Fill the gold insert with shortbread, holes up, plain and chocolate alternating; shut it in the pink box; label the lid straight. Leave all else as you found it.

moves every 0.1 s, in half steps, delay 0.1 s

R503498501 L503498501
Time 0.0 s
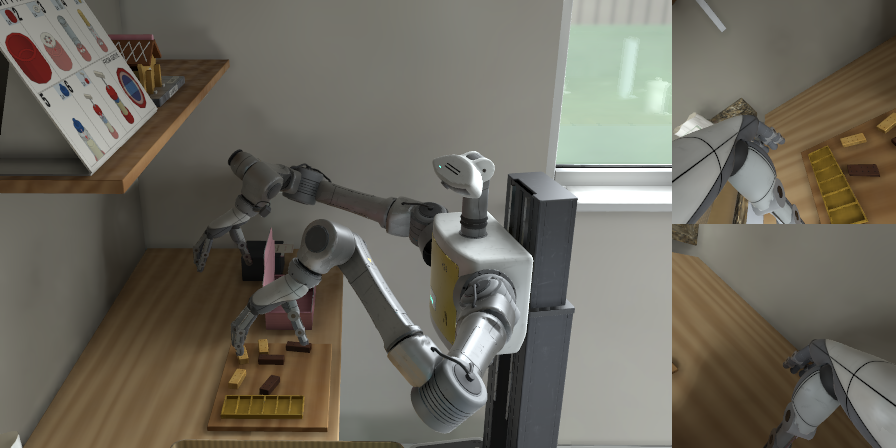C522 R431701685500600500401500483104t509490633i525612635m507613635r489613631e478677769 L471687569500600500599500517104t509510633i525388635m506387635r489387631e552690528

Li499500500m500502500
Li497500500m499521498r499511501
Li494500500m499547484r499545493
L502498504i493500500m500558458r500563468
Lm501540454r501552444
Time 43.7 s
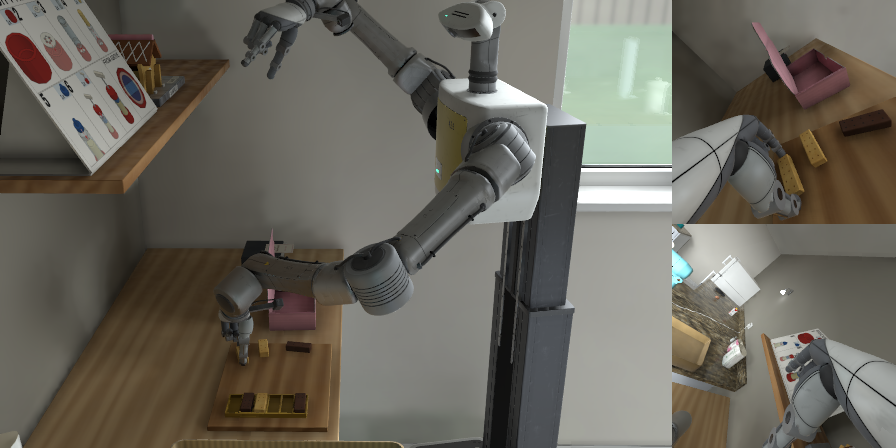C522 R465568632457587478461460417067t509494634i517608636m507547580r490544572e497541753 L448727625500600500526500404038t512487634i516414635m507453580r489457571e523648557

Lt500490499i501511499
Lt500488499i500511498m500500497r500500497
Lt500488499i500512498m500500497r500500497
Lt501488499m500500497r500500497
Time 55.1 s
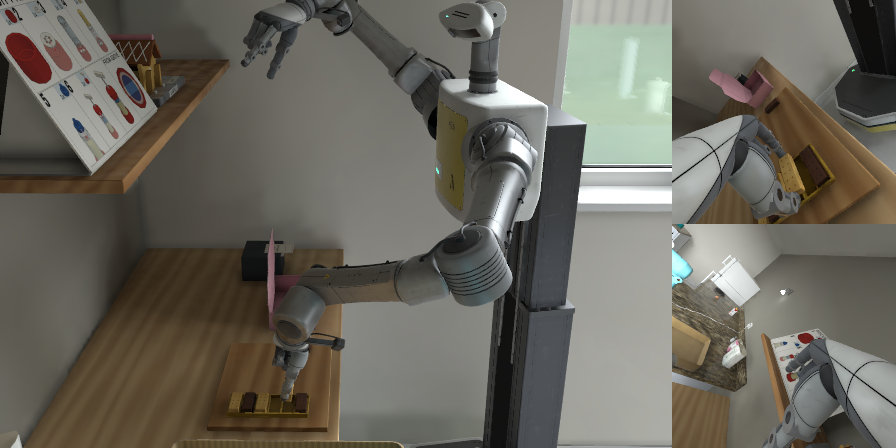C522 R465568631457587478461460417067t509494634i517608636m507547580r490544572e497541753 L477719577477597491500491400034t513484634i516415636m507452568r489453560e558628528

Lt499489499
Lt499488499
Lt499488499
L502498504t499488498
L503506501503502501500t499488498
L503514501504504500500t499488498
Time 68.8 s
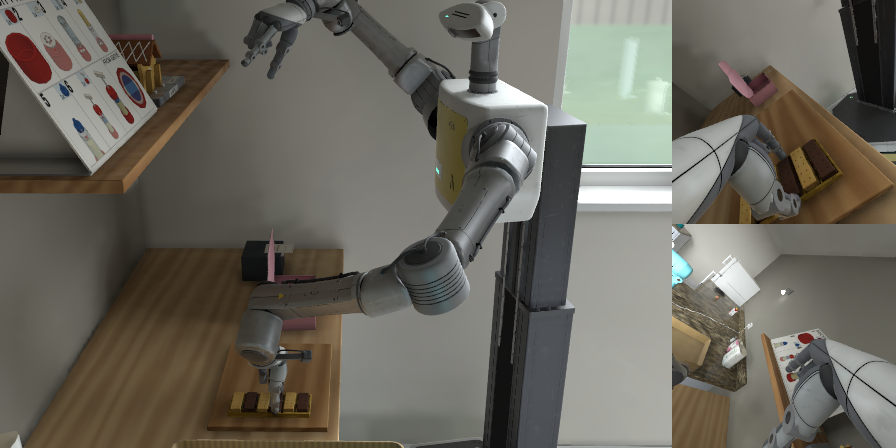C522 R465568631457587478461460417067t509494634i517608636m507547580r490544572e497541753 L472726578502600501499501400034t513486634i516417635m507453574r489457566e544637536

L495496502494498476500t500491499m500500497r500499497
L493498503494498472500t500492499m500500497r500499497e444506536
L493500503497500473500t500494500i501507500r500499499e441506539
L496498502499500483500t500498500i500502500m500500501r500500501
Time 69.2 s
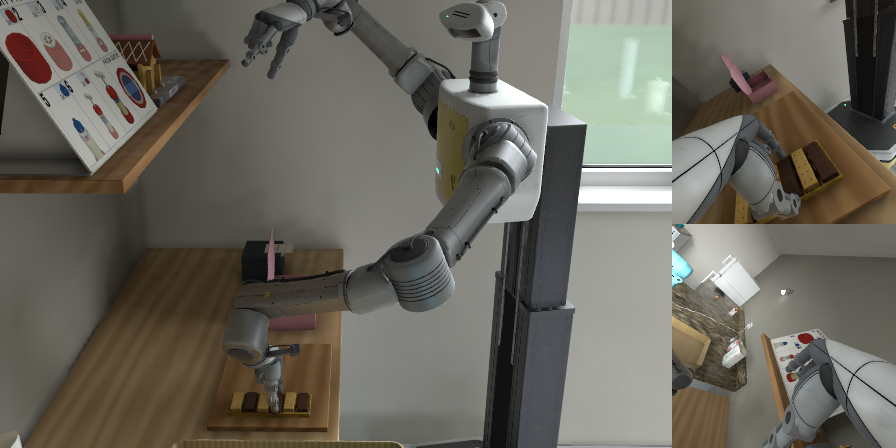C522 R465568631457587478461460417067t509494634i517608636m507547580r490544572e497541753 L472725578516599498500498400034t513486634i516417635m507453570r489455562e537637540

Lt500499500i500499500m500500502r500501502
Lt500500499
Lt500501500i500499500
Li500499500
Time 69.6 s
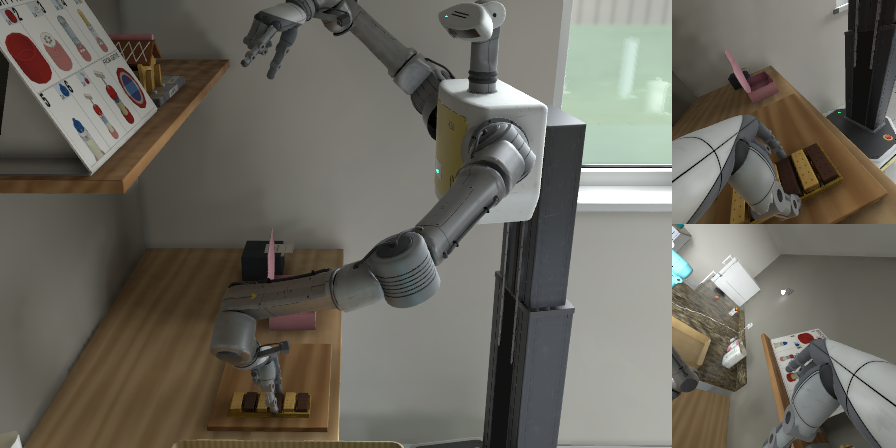C522 R465568631457587478461460417067t509494634i517608636m507547580r490544572e497541753 L471725578524597498500498400036t512487634i516416635m507453571r489456563e533637543

Lt500503501i500497500
Lt499505500i500493500m500500503r500500502
Lm500500506r500501505
Lt500501500m500500507r500501506
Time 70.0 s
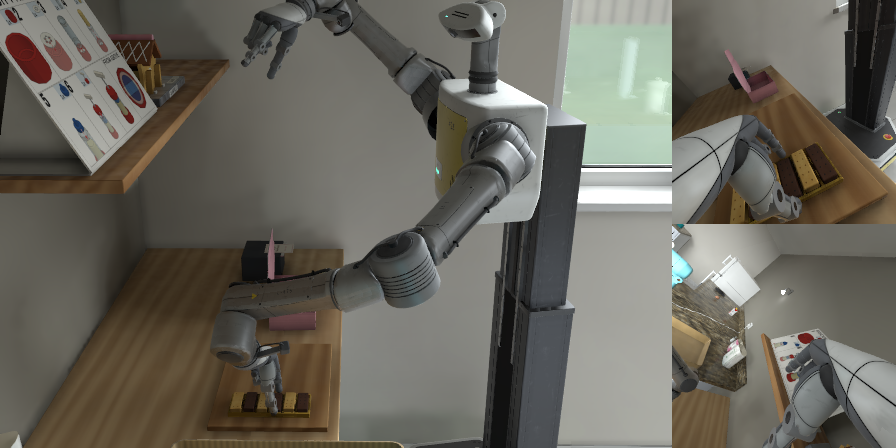C522 R465568631457587478461460417067t509494634i517608636m507547580r490544572e497541753 L471725578524597498500498400041t512490634i516412635m507453572r489456564e532637543

Lt500499500i500498500m500500505r500500505
Lt500498500m500500503
Lr500500502
Lm500500501
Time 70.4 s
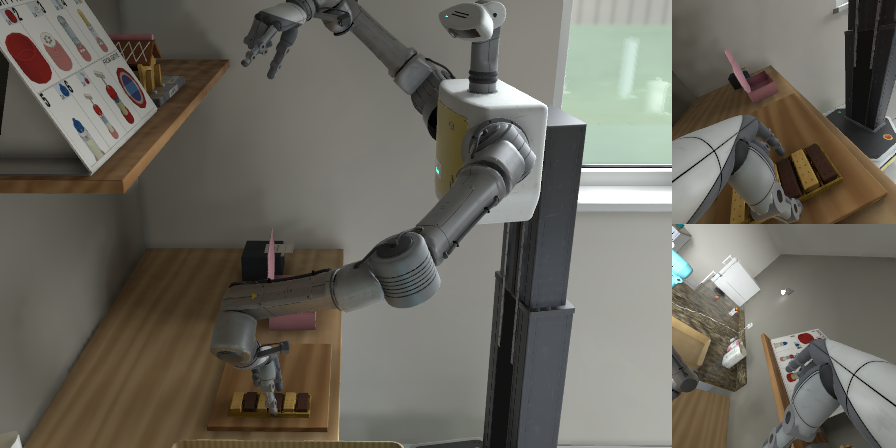C522 R465568631457587478461460417067t509494634i517608636m507547580r490544572e497541753 L471725578524597498500498400044t512491634i516408635m507453579r489457571e533637543

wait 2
L502476504
L501458502500504500500t500502500i500498500
L499460503501516508500t499506500i500494500
L499474503505530517500
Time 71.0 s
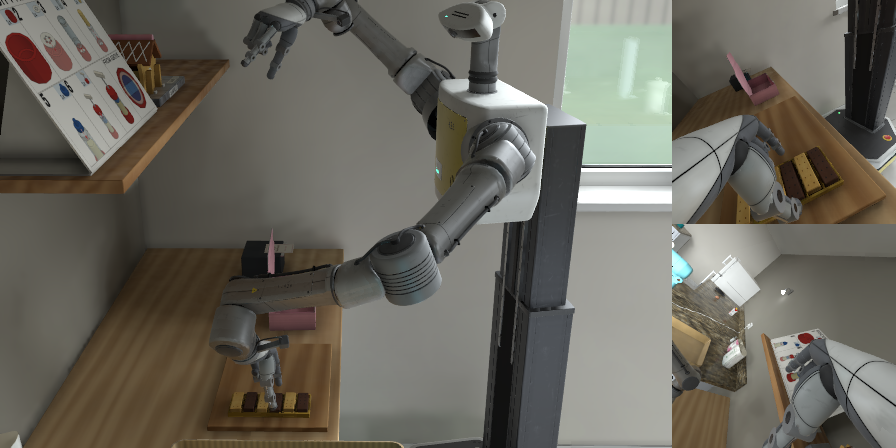C522 R465568631457587478461460417067t509494634i517608636m507547580r490544572e497541753 L471721578523597498499498400044t512491634i516407635m507453580r489457571e533635542

L496486502506538524500
L494494501507542525500
L495498502506536519500
L499500503504524514500
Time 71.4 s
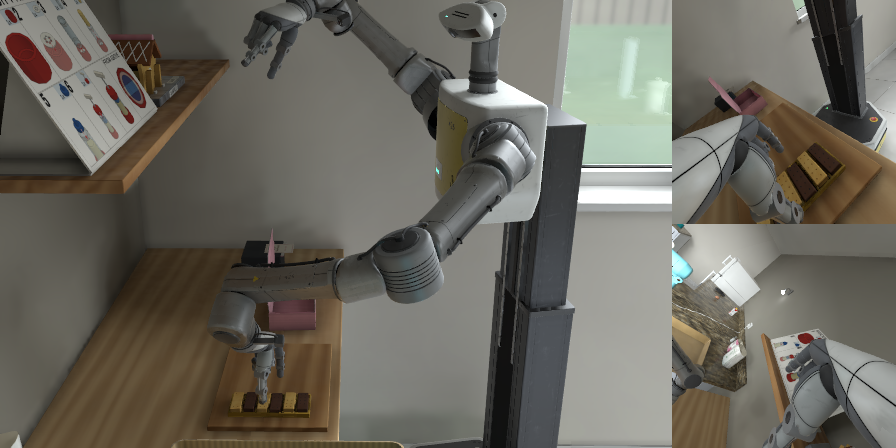C522 R465568631457587478461460417067t509494634i517608636m507547580r490544572e497541753 L469718578507600498472500404052t511496634i516402635m507453580r489457571e534634541

L501498502501512508500
hold
hold
L501498502500500500500
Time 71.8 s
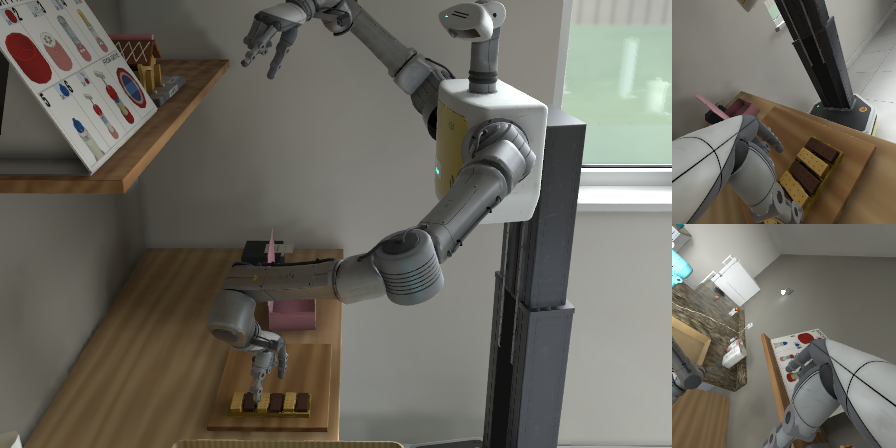C522 R465568631457587478461460417067t509494634i517608636m507547580r490544572e497541753 L468718578500600500462500408052t511496634i516402635m507453580r489457571e534635541

hold
hold
hold
hold
L503518503e491510510
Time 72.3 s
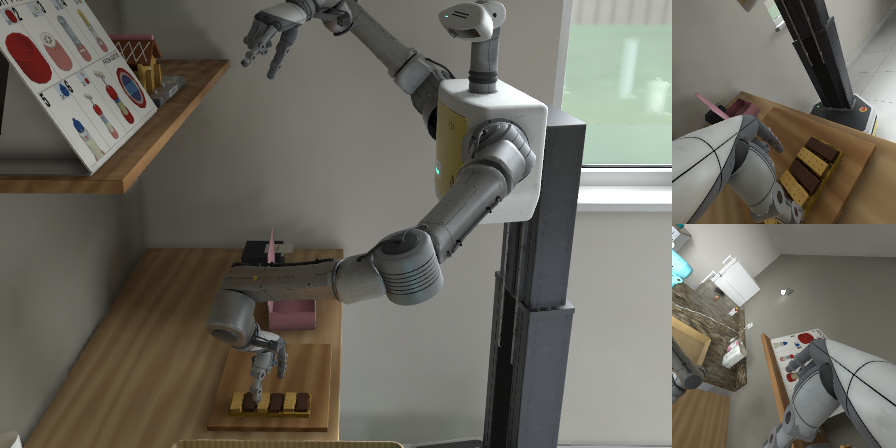C522 R465568631457587478461460417067t509494634i517608636m507547580r490544572e497541753 L468718578500600500461500408052t511496634i516402635m507453580r489457571e534635541

L503538503e486520517
L501544502e487526519
L501538502e488526518
L503522501e492516512
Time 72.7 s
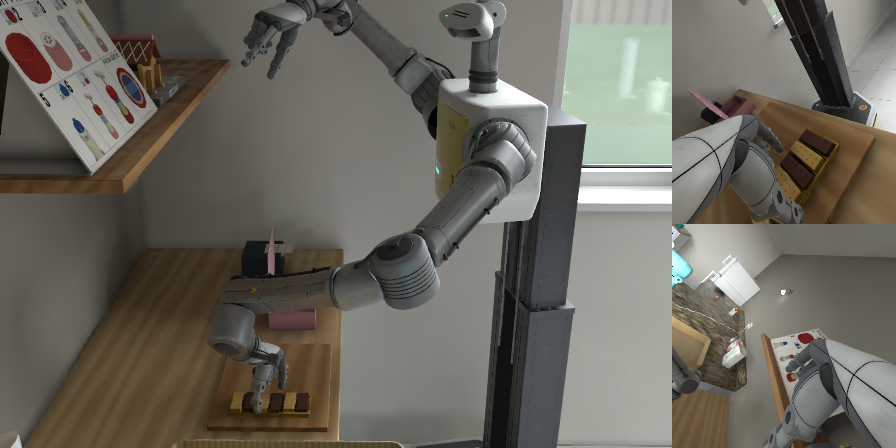C522 R465568631457587478461460417067t509494634i517608636m507547580r490544572e497541753 L468726578500600500462500408052t511496634i516402635m507453580r489457571e533638544

hold
L503498503
Lt500498500i500502500
Lt501495500i500505500
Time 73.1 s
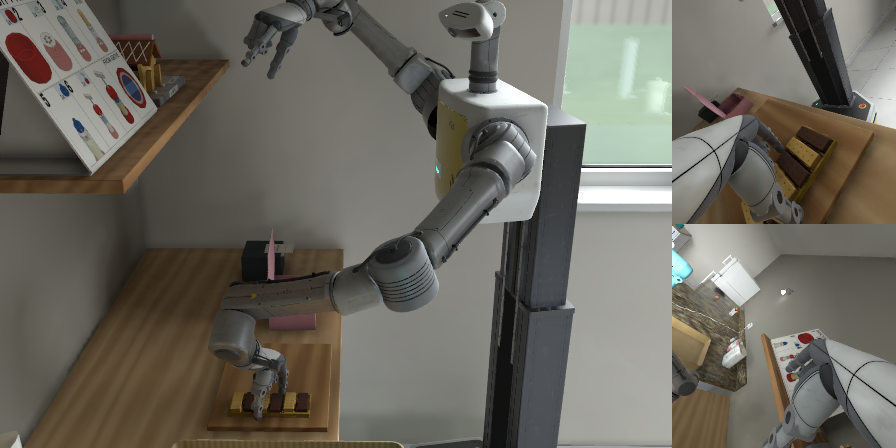C522 R465568631457587478461460417067t509494634i517608636m507547580r490544572e497541753 L468728578500600500461500408053t511497634i516402635m507453580r489457571e532640544

Li500505500
Lt500498500i500501500
Lt500495500i500504500m500500499r500500499
Lt500490500i500509500m500500497r500500497
Lt500488500i500511500m500500496
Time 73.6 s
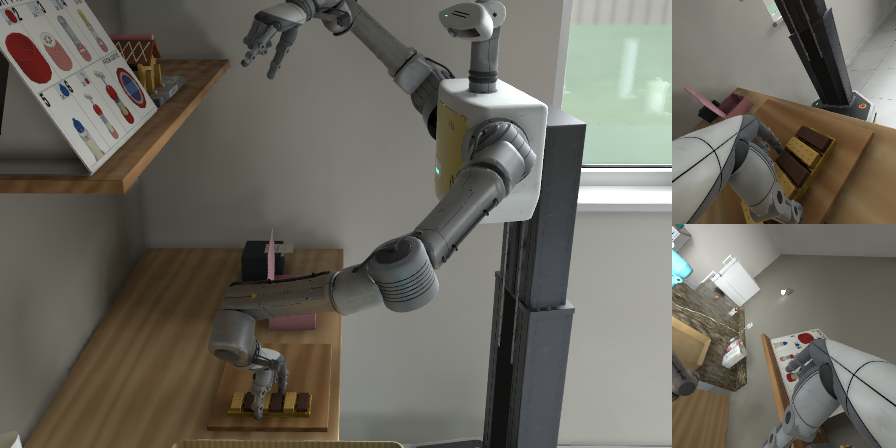C522 R465568631457587478461460417067t509494634i517608636m507547580r490544572e497541753 L468728578500600500462500408049t511494634i516405635m507453580r489457571e532640544

Lt500489500i501510500r500500497
Lt500487500i501513500m500500497r500500497
Lt500487500m500500497r500500497
Lt500487500m500500497r500499497
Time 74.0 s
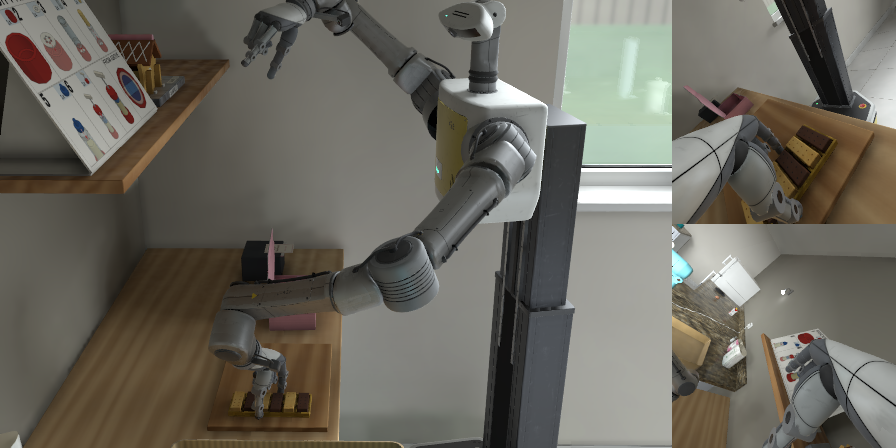C522 R465568631457587478461460417067t509494634i517608636m507547580r490544572e497541753 L468728578500600500462500408046t512492634i516407635m507453575r489457567e532640544

L502494504t500487500m500500497r500499497
L502476504t500487500m500500497r500499497
L502456504t500487500m500500497r500499497
L506448513500496500500t500487500m500499497
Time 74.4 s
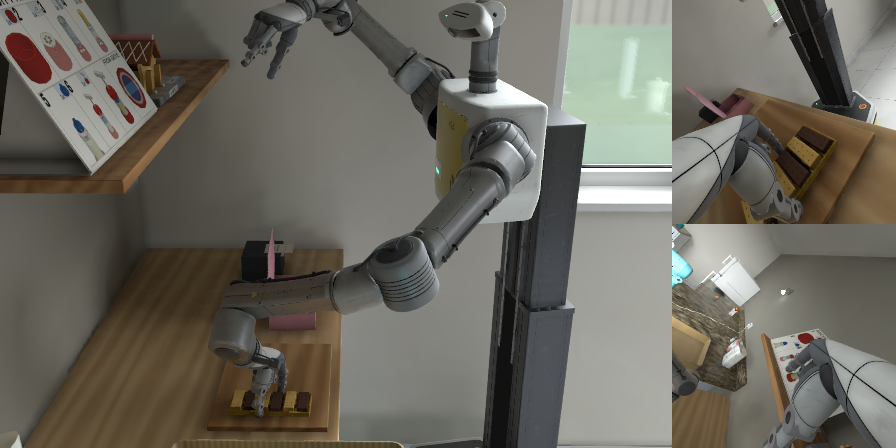C522 R465568631457587478461460417067t509494634i517608636m507547580r490544572e497541753 L468726578500600500462500408046t512492634i516407636m507453571r489456563e533639544

L510448528500488500500t500487500r500499498
L514452562500474500500t500487499r500498499
L520458590500464500500t500487499m500499499e522476479
L526462607500458500500t500487499e517478484
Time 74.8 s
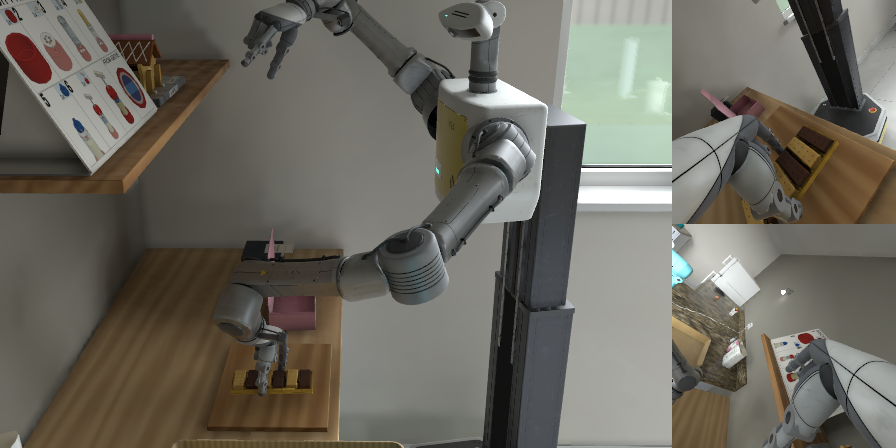C522 R465568631457587478461460417067t509494634i517608636m507547580r490544572e497541753 L470716584500600499471499404046t512492634i516407636m507452568r489454560e537633539

L526462613503454501500t500487500e514482487
L527462615503452501500t500487500
L529462614503452501500t500488500
L528464617503452501500t500487500
